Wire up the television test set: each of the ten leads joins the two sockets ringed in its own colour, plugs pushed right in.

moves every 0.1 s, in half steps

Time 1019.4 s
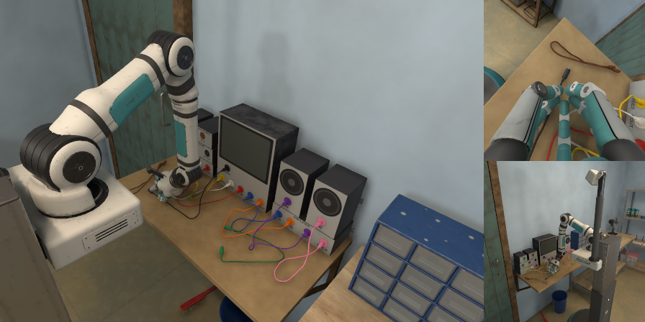C533 R434697496446569548579522557015t500484647i515495647m509512647r491512647l485495647e459553454

hold
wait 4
R490498504
R480500511
R477502514
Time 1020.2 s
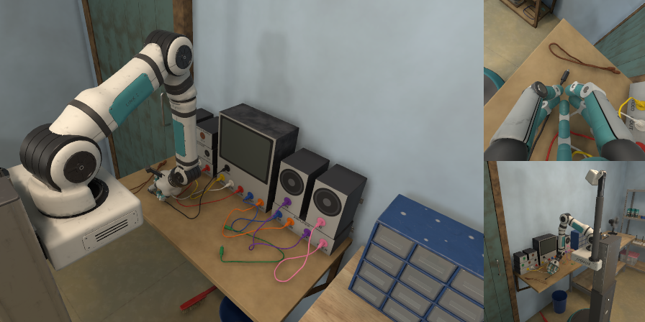C533 R431697497446569548579522557015t500484647i515495647m509512647r491512647l485495647e458553455

R477502517
R477502517500502500500
R474504516
R476506515
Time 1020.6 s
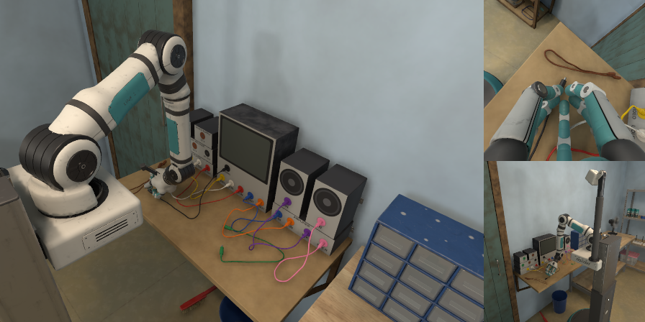C533 R426698501447569548580522556015t500484647i515495647m509512647r491512647l485495647e453554458

R477508517
R480508514
R484508510
R490510504500502500500
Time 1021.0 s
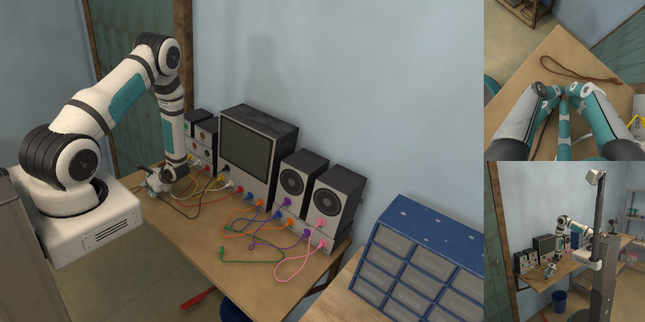C533 R422700505447569548580522556015t500484647i515495647m509512647r491512647l485495647e449556461

R494512503
R497514500
R500514497
R501514496
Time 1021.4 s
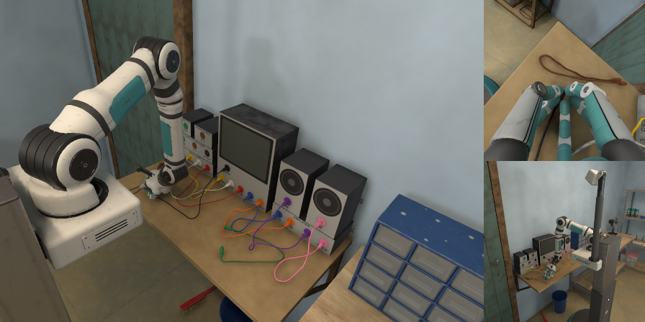C533 R421704506447569549580522556015t500484647i515495647m509512647r493513646l486493647e449559463

R500514497l499502500
R500512497r497499500
R500512497r495500501l497504501
hold
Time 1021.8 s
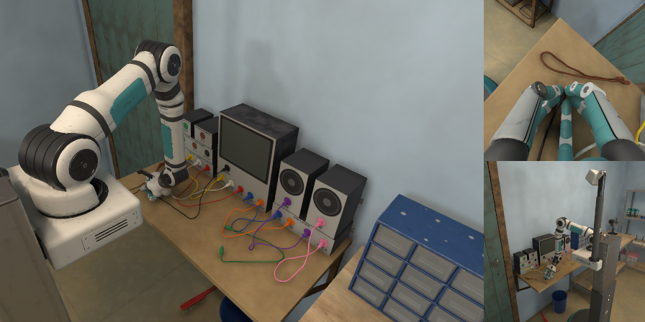C533 R421706505447569549580522556014t500484647i515495647m510512647r496512645l488491645e449561463

Rr492501503
R499504499l495505502
Rr491500503l494506502
Rr490500502
R499506499r490500503l493507503
R500508497r489500503l493507503
Rr488500503l492508503
R499510499r487500503
Rl491509503
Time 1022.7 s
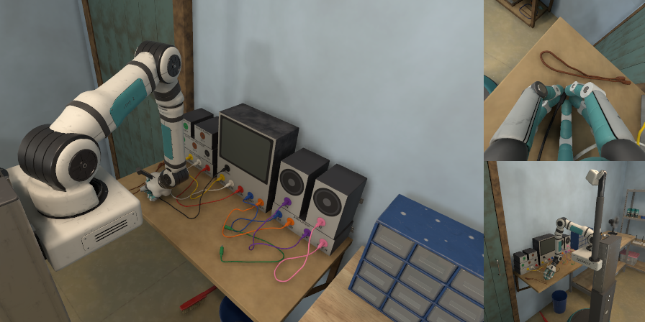C533 R421706506447569549580522556015t500484647i515495647m510512647r495513645l488491646e449562464

Rr486500504l490509503
Rr485500504l489510503
Rr484499504l489511503
Rr483499504l488511503
R500504497r482499504l488512503
R499496496r482499504
R499488496r482499503l488513502
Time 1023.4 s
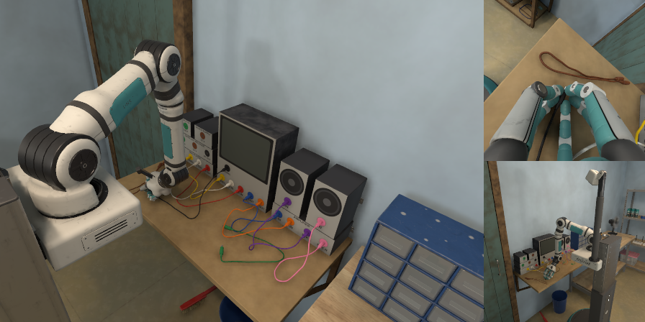C533 R421705506447569549580522556017t500484647i515495647m510513647r491514647l485492647e449561463

R500480497r484498502l490514502
R508470500500510500500r487496500l493513500
R518462505500524500500r492493499l499511499
R528458512500536500500r497490497l504511497
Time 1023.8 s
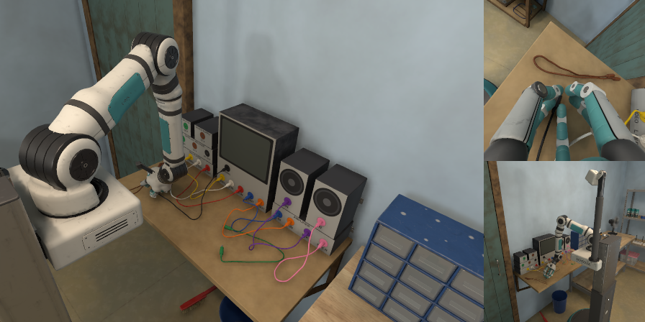C533 R423699507452570553585522548025t500484647i515495647m510513647r478520651l472498651e448555461

R534458518500544500500r500487496l507511495
R538462519501546501500r502485494l510511494
R539466521503548500500r504484493l512510493
R541468522501548499500r506483493l513510493
